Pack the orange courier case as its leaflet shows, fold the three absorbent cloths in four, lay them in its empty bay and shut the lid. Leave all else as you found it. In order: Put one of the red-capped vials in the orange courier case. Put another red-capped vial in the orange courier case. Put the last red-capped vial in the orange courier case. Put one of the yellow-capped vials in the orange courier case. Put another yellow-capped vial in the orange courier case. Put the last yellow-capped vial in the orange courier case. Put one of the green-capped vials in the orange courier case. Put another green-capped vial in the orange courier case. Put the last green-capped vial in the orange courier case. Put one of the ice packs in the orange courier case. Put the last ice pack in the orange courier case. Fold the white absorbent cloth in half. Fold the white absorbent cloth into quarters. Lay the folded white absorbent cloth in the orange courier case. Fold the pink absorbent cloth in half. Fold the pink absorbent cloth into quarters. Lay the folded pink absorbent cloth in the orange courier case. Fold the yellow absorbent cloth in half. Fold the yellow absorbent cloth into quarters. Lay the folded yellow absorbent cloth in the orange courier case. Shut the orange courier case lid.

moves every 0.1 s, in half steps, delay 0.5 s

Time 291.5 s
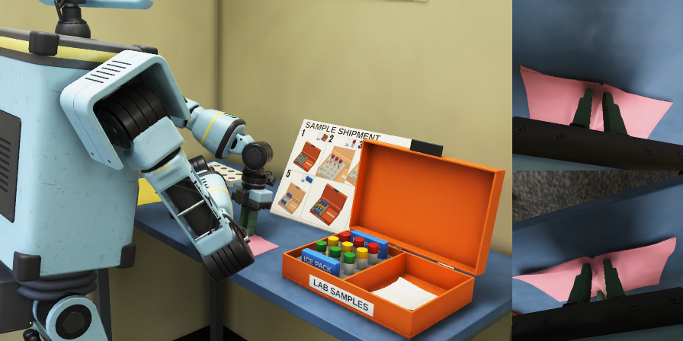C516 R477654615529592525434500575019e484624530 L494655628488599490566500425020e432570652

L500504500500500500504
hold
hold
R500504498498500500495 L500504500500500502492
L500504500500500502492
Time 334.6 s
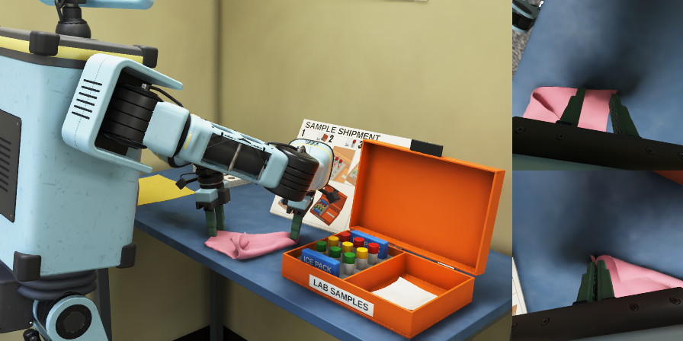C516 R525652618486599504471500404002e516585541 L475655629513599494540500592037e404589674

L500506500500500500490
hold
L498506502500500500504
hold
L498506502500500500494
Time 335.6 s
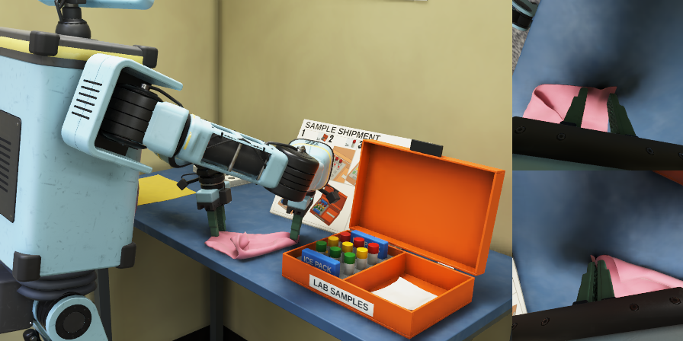C516 R525652618486599504471500404002e516585541 L475655629513599494540500591029e404589674

hold
hold
L498506500500500500493
hold
hold
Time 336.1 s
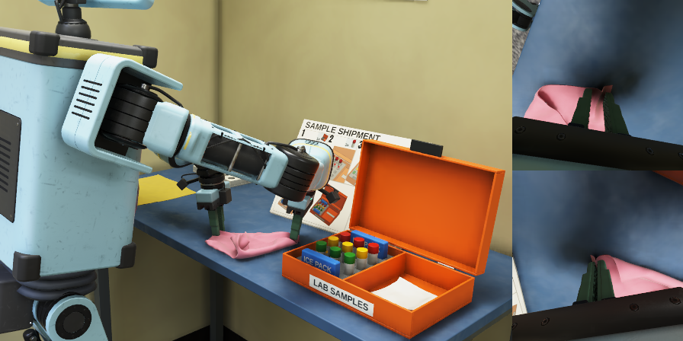C516 R525652618486599504471500404002e516585541 L475655629513599494541500591019e404589674

L500506502500500500503
L500506502500500500497
hold
hold
hold
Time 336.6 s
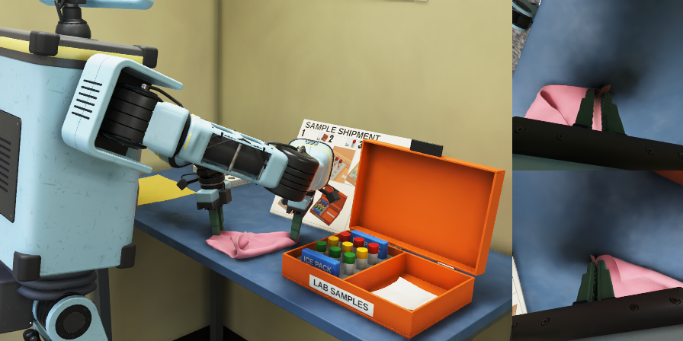C516 R525652618486599504471500404002e516585541 L475655629513599494541500591012e404589674

hold
hold
L498506500500500500495
L498506500500500500495
hold
hold
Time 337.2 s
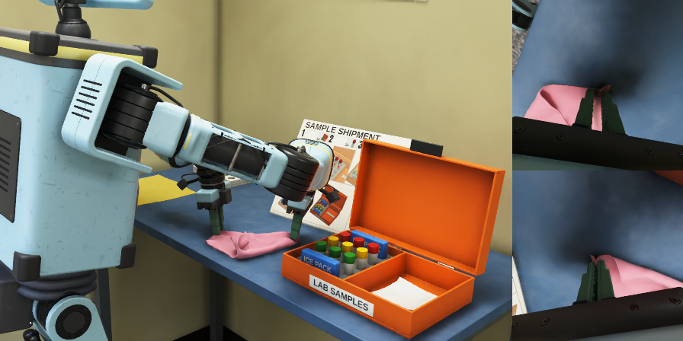C516 R525652618486599504471500404002e516585541 L475655629513599494541500591009e404589674

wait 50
R498492496500502500500 L498494504500496502500
R496482492e509486486 L498480506500494502500
R495476490500504498500 L502470508500494500500
R493474490498506500500 L502466508500494500500
R495474490 L500468508500494500500
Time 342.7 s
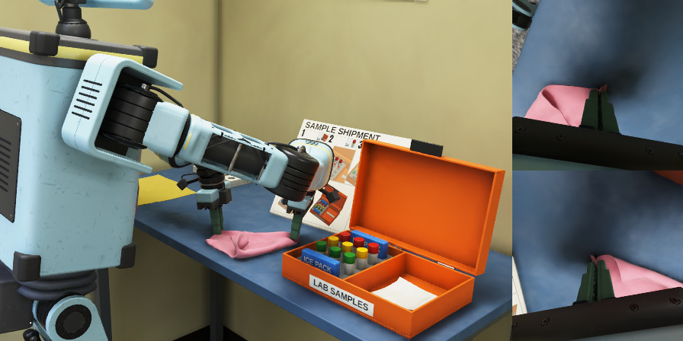C516 R524652618486599504471500404002e516585541 L475655629513599494540500591003e404589674

R494472492500504500500 L502466508
R494468492502508500500 L501462510500502500500
R495462490502512500500 L501456512502506500500
R492454492502512498500 L501448514502510498500
R492450494502514498500 L503442518502514498500
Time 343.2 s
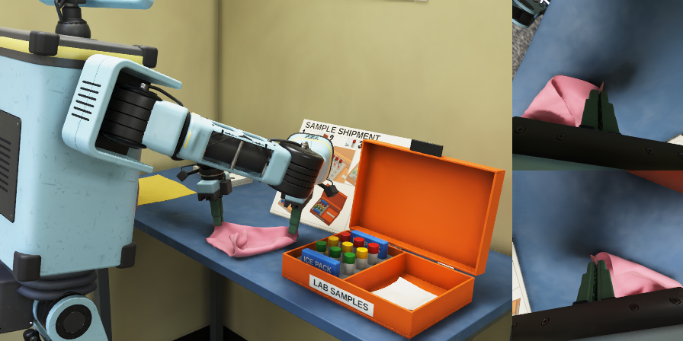C516 R523646616487599504467500406002e519581538 L475648631513599495535500594003e404586676

R492446496502514498500 L503440518502516498500
R492448494500514500500 L505442520502516498500
R494448496502514500500 L505440522502516498500
R496446496502514498500 L505440522502516500500e501460512
R496448498502514498500 L511442523502516500500e503460510
